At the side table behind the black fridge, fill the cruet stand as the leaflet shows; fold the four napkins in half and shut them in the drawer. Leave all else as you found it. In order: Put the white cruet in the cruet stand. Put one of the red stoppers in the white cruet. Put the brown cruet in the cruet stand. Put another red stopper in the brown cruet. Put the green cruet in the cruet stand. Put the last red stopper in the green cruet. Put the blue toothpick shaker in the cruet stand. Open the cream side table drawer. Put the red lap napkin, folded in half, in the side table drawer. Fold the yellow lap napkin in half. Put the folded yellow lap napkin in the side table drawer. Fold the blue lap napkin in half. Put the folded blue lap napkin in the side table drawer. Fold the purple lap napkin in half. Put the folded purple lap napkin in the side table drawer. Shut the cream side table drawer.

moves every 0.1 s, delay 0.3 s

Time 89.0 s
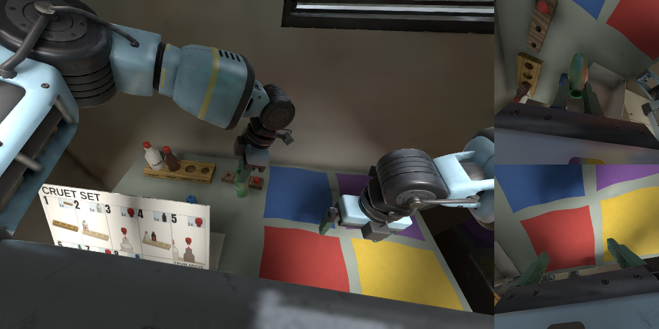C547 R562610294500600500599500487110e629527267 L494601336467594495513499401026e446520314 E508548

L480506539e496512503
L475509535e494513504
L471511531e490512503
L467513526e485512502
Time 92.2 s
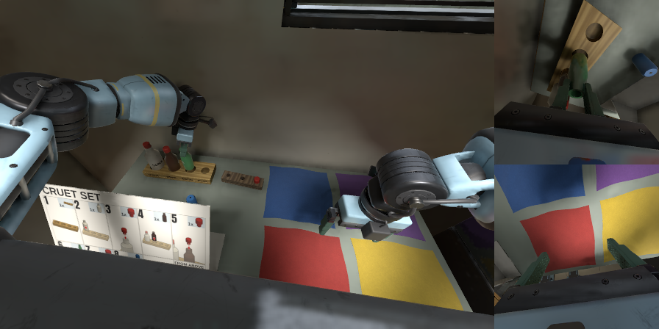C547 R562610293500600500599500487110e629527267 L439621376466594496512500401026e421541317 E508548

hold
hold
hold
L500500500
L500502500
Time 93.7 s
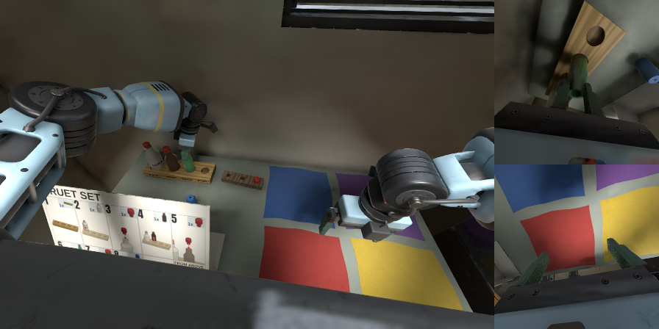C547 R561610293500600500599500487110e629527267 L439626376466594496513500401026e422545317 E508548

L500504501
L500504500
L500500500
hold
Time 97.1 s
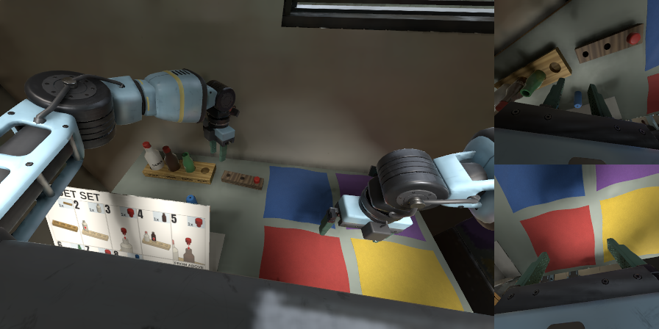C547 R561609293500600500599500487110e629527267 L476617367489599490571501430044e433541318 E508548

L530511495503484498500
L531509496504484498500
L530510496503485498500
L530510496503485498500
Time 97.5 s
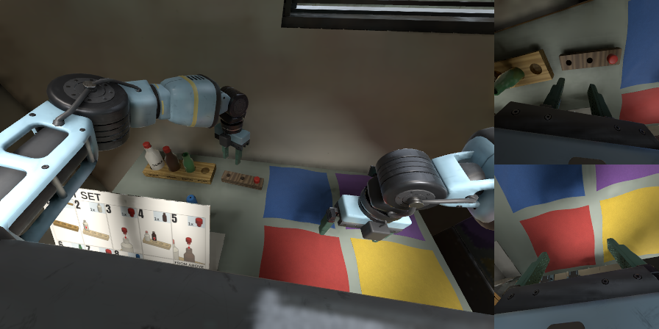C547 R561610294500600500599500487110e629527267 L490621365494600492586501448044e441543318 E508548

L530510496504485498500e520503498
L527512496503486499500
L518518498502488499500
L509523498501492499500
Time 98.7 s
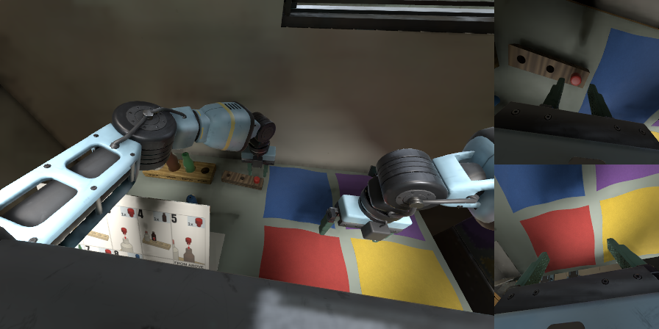C547 R561610294500600500599500487110e629527267 L510636362500600500599500487044e455552316 E508548

L499500501
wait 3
L500509500500500500497
L500517501500500500496
L500521501
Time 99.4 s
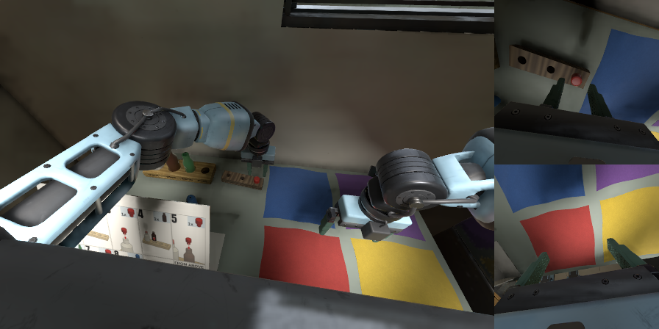C547 R561610294500600500599500487110e629527267 L510636363500600500599500487044e455552316 E508548

L500519501
L500512500
hold
hold
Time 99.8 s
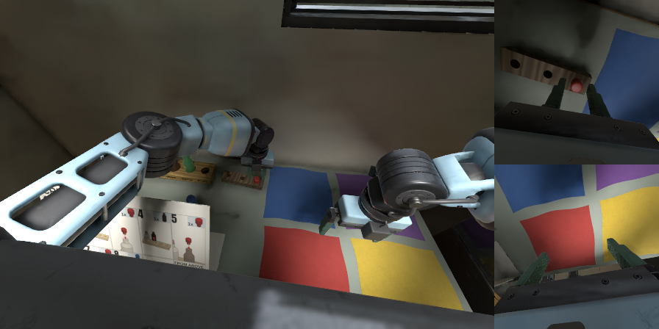C547 R561610294500600500599500487110e629527267 L510644363500600500599500487040e457559315 E508548

hold
L500500500500500500460
hold
hold
hold
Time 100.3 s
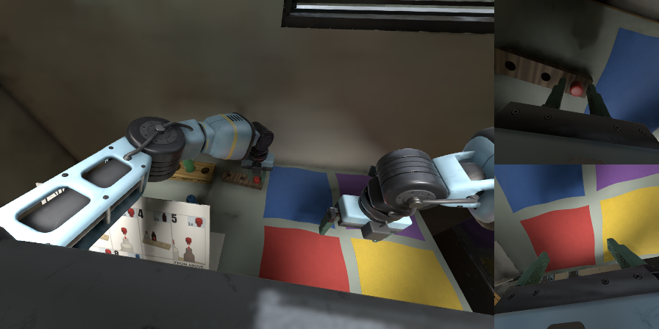C547 R561610294500600500599500487110e629527267 L510644363500600500599500487040e458559315 E508548

hold
hold
L500495500
L499488500e495488503
L499478500e493481504
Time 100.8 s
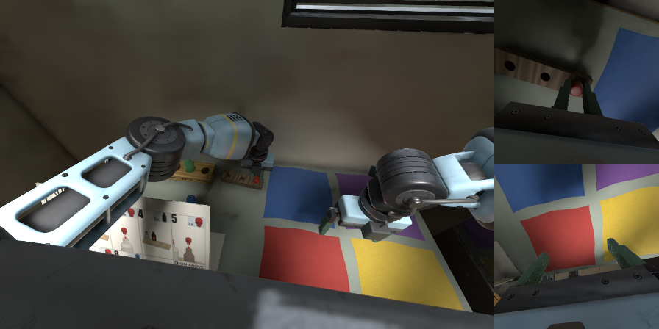C547 R561610294500600500599500487110e629527267 L510644363500600500599500487023e458559315 E508548

L499471500e490478503
L495462501500501499500e485473505
L487460502
L474465505
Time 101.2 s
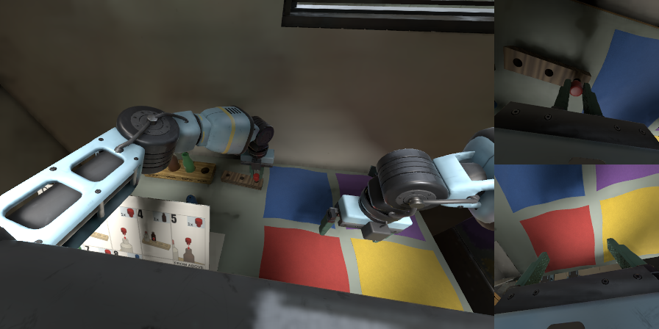C547 R561609293500600500599500487110e629527267 L509635363500600500599500487023e455552316 E508548

L464474507
L460477509
L459478509e467482499
L459479509e469483497
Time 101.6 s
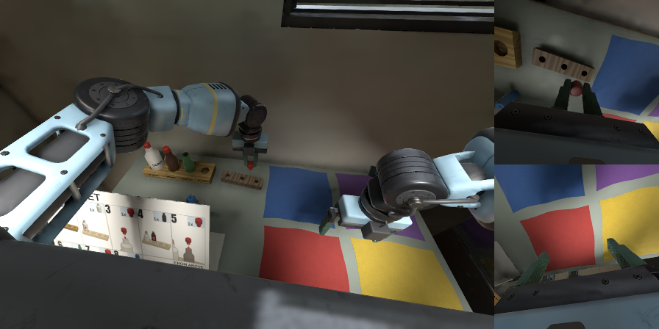C547 R561610293500600500599500487110e629527267 L499621365501600500599499486023e442541318 E508548

L459479509e469486495
L459480509e470488494
L458481509
L457485509
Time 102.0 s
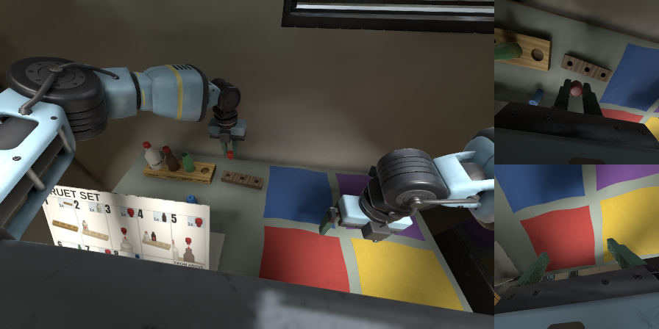C547 R561610294500600500599500487110e629527267 L481611369501600500599499486023e427535317 E508548

L455488510
L455495510
L455499509e478499492
L460501508
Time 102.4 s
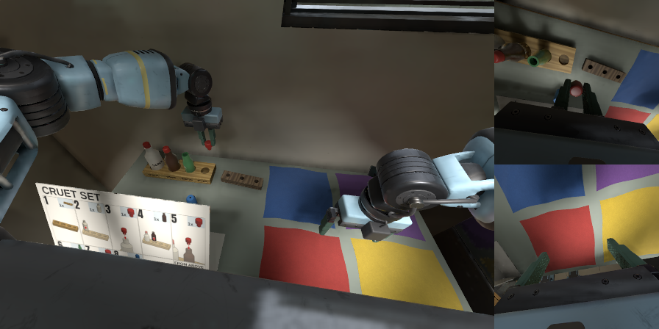C547 R561610294500600500599500487110e629527267 L462604373501600500599499486023e415532314 E508548

L468499507
L477501505
L485500504501500501500
L492500501
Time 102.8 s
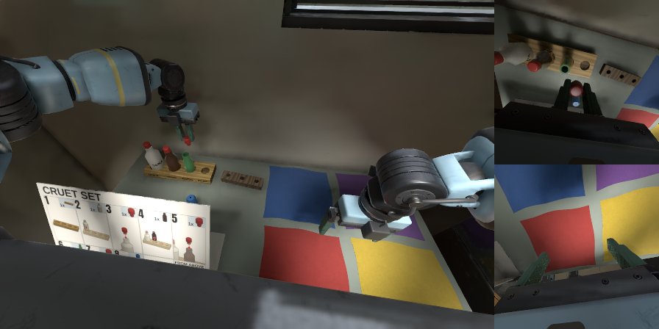C547 R562610294500600500599500487110e629527267 L445604376501600499599499486023e407533311 E508548

hold
hold
hold
hold
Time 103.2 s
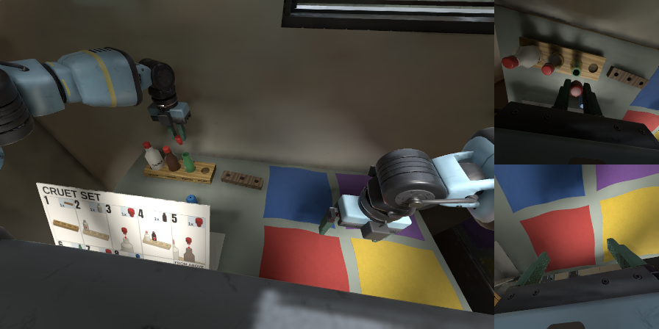C547 R561610294500600500599500487110e629527267 L440604377500600500599500486023e404533310 E508548

L501512501
L501524501
L501529501
L500526502500499499500e505511504
L500516501
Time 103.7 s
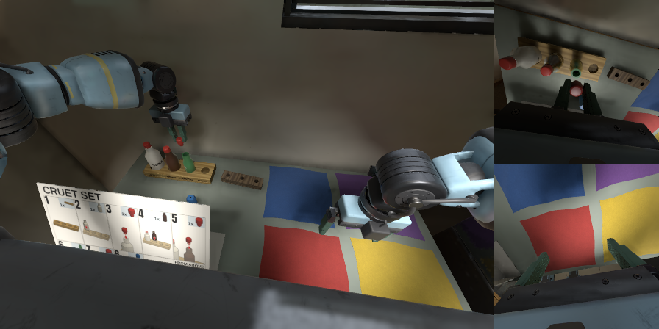C547 R561610294500600500599500487110e629527267 L440609377500600500599500486023e405536311 E508548

L500505500500500500500
hold
hold
hold
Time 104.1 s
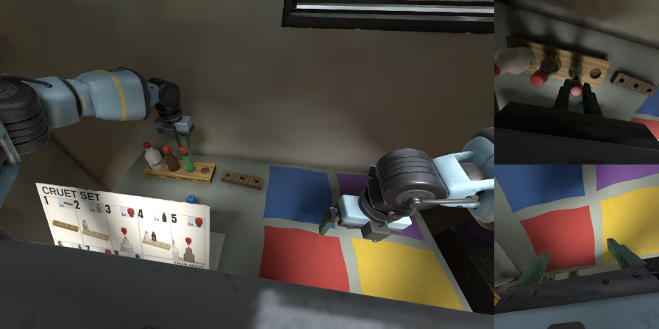C547 R561610294500600500599500487110e629527267 L441616377501600500599499487023e407539312 E508548

hold
L500501500
L500502500
L500503500
L500503500
L500504500
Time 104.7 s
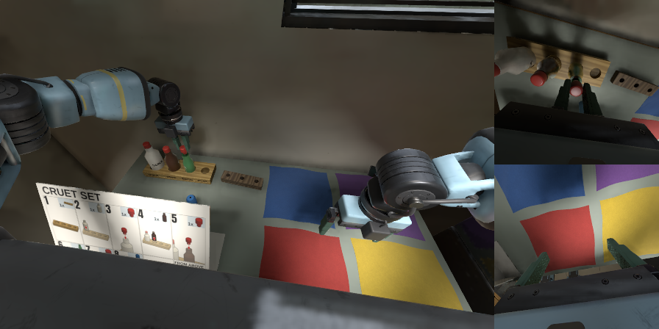C547 R561610294500600500599500487110e629527267 L440617377500600500599500487023e407539312 E508548

L500504500
L500504500
L500504500
L500505500
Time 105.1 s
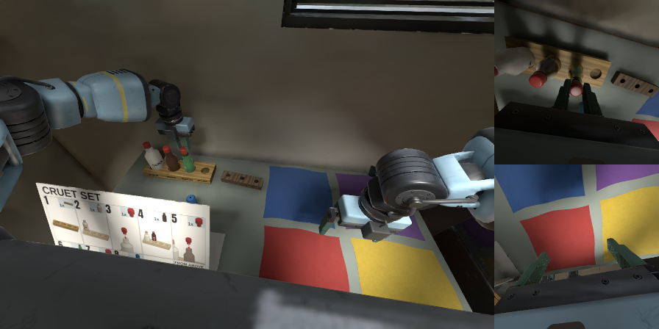C547 R561610294500600500599500487110e629527267 L440618377500600500599500487023e407540312 E508548

L500504501
L500504500
L500504500
L500504500
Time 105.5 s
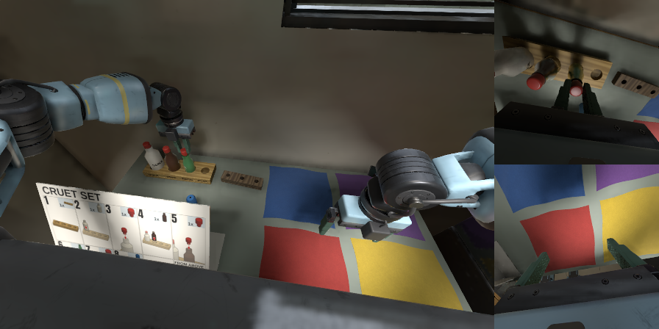C547 R561610294500600500599500487110e629527267 L440620377500600500599500487023e407541312 E508548

L500504500
L500504499
L500506499
L500508500
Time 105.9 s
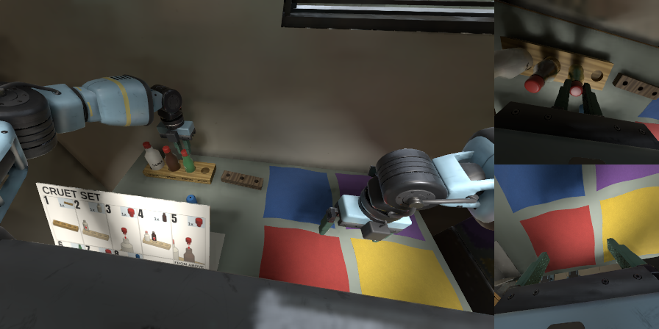C547 R561610294500600500599500487110e629527267 L440622378500600500599500487023e407542312 E508548

L500509500
L500501501500500500500
L500501500
hold
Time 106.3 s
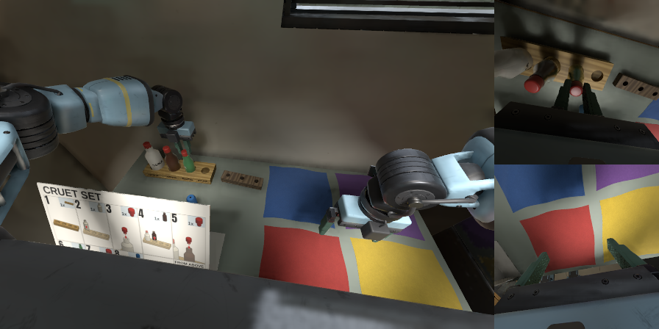C547 R561610294500600500599500487110e629527267 L440622378500600500599500487023e408542313 E508548

hold
hold
hold
L500501500500500500519
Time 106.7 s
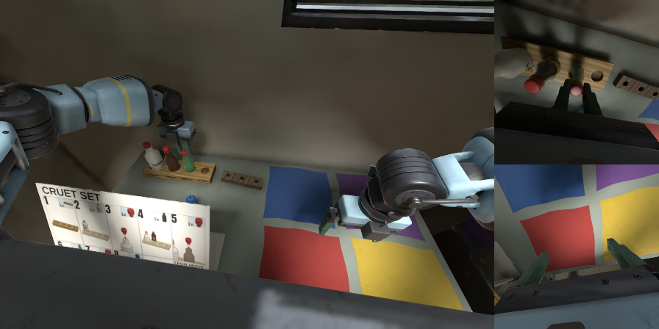C547 R561610294500600500599500487110e629527267 L440622378500600500599500487023e408542312 E508548

hold
hold
hold
hold
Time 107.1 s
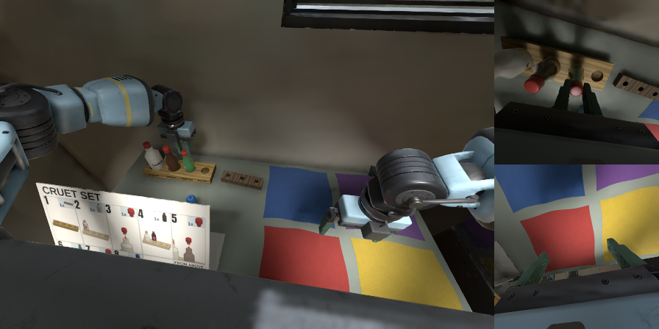C547 R561610294500600500599500487110e629527267 L440622378500600500599500487034e407542312 E508548

hold
L500494499
L500488499
L500479500
L500474499500501500500
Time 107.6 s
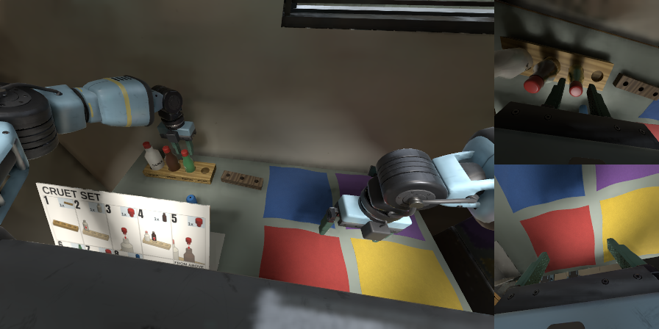C547 R561610294500600500599500487110e629527267 L440621377500600500599500487042e407542312 E508548

L502473495500504500500
L505478490500508500500
L507487487500512500500e494488496
L507495486499515500500
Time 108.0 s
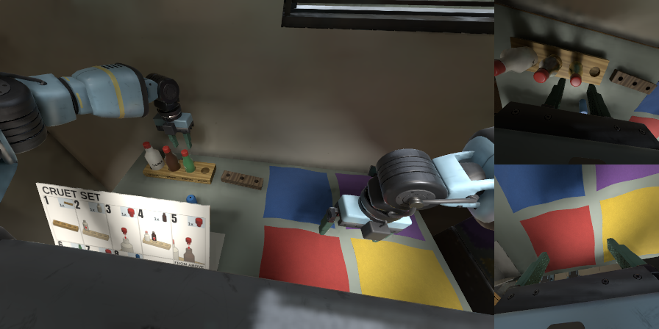C547 R561610294500600500599500487110e629527267 L441611376500600500599500484042e405537311 E508548

L507500484499516500500
L508501483500516500500
L508501483500516500500
L509502483500516500500
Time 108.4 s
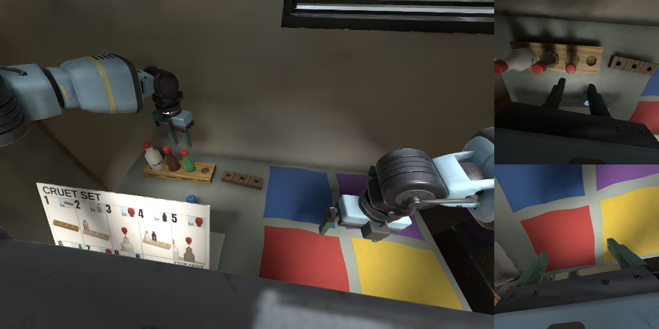C547 R561610294500600500599500487110e629527267 L444607370500600500593500464042e402533309 E508548

L509502483500516500500
L509501483500516499500
L508501483500516499500e496496497
L508502483500516500500
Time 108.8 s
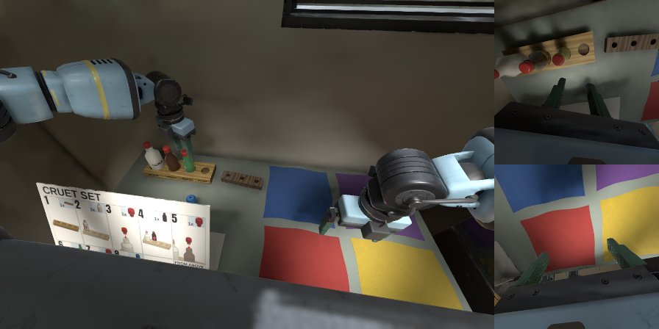C547 R561610294500600500599500487110e629527267 L448608363500600500581500442042e399533307 E508548

L508502483500516500500
L508503483500516500500
L507503483500516500500
L505503483500516500500
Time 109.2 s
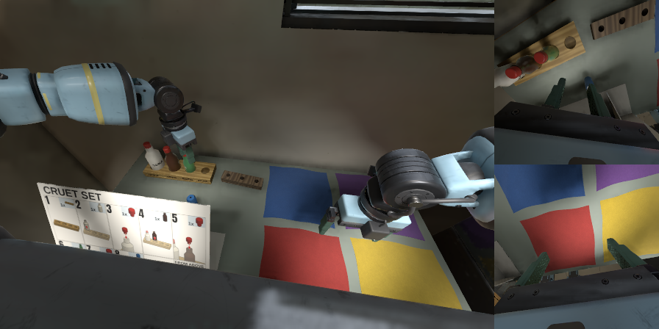C547 R562610294500600500599500487110e629527267 L452609356500600500565500424042e397532306 E508548

L503506482500516500500
L500509482500516500500
L497512481499516500500e491503495
L494513481500516500500e492502495
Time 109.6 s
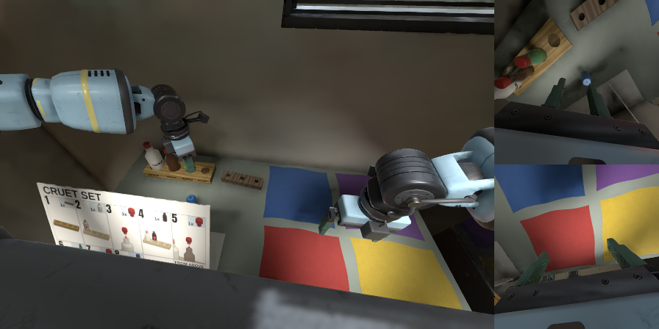C547 R562610294500600500599500487110e629527267 L454611348500600500544500410042e394533305 E508548

L494514482500516500500
L495516485500515500510
L496523489500509500500
L498527494500503500512
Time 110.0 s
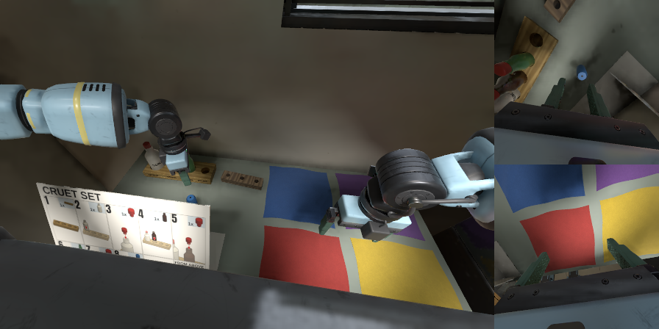C547 R562610294500600500599500487110e629527267 L452616340500600500521500402042e391534303 E508548

L499523497
L500515499
L500507499
hold
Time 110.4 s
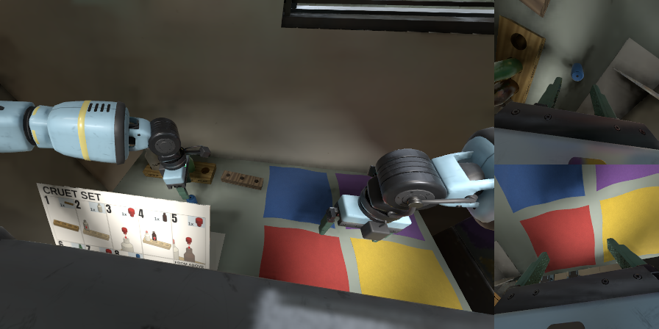C547 R562610294500600500599500487110e629527267 L451626336500600500512500401055e390539303 E508548

L500500500
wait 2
L500504500
L500508500500500500497
L500514500e504504503
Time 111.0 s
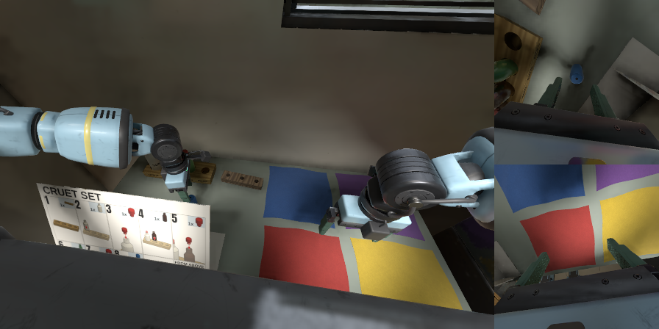C547 R562610294500600500599500487110e629527267 L451628336500600500512500401055e390540303 E508548

L501519500e505507504
L501522500500500499500e505510504
L500521500500500499496
L500516500
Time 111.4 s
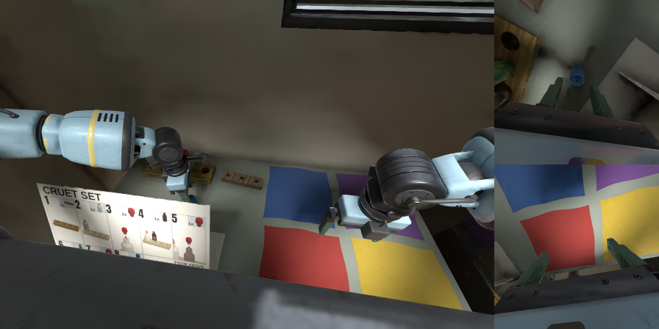C547 R562610294500600500599500487110e629527267 L451633336500600500512500401052e392542304 E508548

L501510500
L501505499
hold
hold
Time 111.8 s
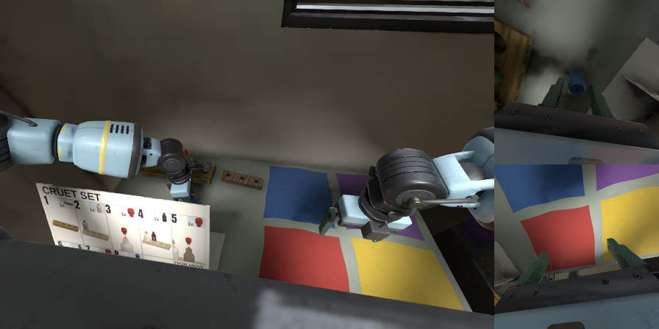C547 R561610294500600500599500487110e629527267 L451641336501600500512500401048e393546305 E508548

hold
L500500500500500500496
hold
L500500500500500500496
hold
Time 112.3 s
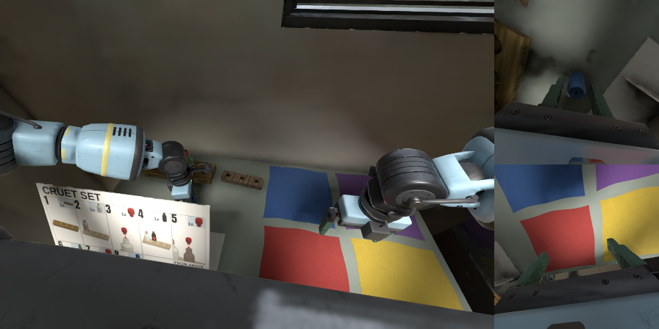C547 R561610294500600500599500487110e629527267 L452642336501600500512500401048e393546305 E508548

L500500500500500500496
hold
L500500500500500500496
hold
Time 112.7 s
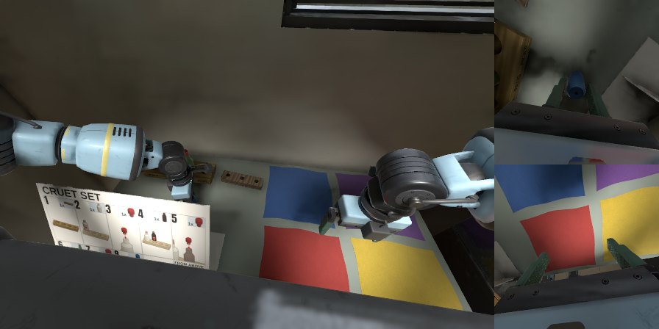C547 R561610294500600500599500487110e629527267 L452642336501600500512500401036e393546305 E508548

L500500500500500500496
hold
L500500500500500500496
hold
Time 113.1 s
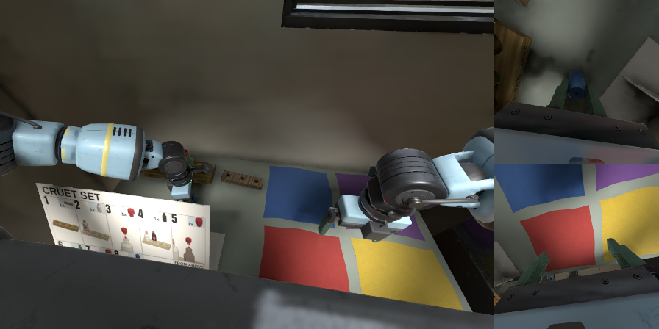C547 R561610294500600500599500487110e629527267 L452642336501600500512500401031e393546305 E508548

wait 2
L500494501
L500487501
L500478502
L501472505500499501500
L507471515
